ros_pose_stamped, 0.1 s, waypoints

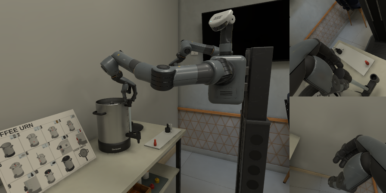R 401 -338 397, 1 0 -100, 87 -50 1, 30, tips 16 23 124, 26 70 125, 6 70 125, -13 40 66. L 546 201 311, 0 0 -100, 58 81 0, 27, tips 19 -22 124, 25 -65 125, 6 -66 124, -14 -43 56. Base. Camera 115 1163 539, 33 -92 -20, -94 -33 -3
right_pose: {position: {x: 0.4006, y: -0.3382, z: 0.3972}, orientation: {x: 0.865, y: 0.501, z: 0.001, w: 0.004}}
right_gripper: {position: 0.0305}
right_thumb: {thumb_x: 0.0164, thumb_y: 0.0232, thumb_z: 0.1238}
right_index: {index_x: 0.0257, index_y: 0.0703, index_z: 0.1246}
right_middle: {middle_x: 0.0056, middle_y: 0.0700, middle_z: 0.1245}
right_ring: {ring_x: -0.0131, ring_y: 0.0403, ring_z: 0.0664}
left_pose: {position: {x: 0.5464, y: 0.2011, z: 0.3107}, orientation: {x: -0.307, y: -0.952, z: 0.000, w: 0.001}}
left_gripper: {position: 0.0266}
left_thumb: {thumb_x: 0.0195, thumb_y: -0.0224, thumb_z: 0.1242}
left_index: {index_x: 0.0251, index_y: -0.0653, index_z: 0.1255}
left_middle: {middle_x: 0.0056, middle_y: -0.0656, middle_z: 0.1240}
left_ring: {ring_x: -0.0136, ring_y: -0.0429, ring_z: 0.0563}
base: {forward: 0.0000, left: 0.0000, turn_left: 0.000}

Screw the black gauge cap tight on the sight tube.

right_pose: {position: {x: 0.4002, y: -0.3381, z: 0.3975}, orientation: {x: 0.865, y: 0.502, z: 0.003, w: 0.004}}
right_gripper: {position: 0.0307}
right_thumb: {thumb_x: 0.0166, thumb_y: 0.0227, thumb_z: 0.1234}
right_index: {index_x: 0.0258, index_y: 0.0704, index_z: 0.1246}
right_middle: {middle_x: 0.0056, middle_y: 0.0694, middle_z: 0.1245}
right_ring: {ring_x: -0.0133, ring_y: 0.0403, ring_z: 0.0658}
left_pose: {position: {x: 0.5465, y: 0.2012, z: 0.3100}, orientation: {x: -0.163, y: -0.987, z: -0.002, w: 0.002}}
left_gripper: {position: 0.0356}
left_thumb: {thumb_x: 0.0185, thumb_y: -0.0180, thumb_z: 0.1232}
left_index: {index_x: 0.0261, index_y: -0.0723, index_z: 0.1244}
left_middle: {middle_x: 0.0056, middle_y: -0.0716, middle_z: 0.1239}
left_ring: {ring_x: -0.0136, ring_y: -0.0419, ring_z: 0.0593}
base: {forward: -0.0001, left: 0.0000, turn_left: 0.000}
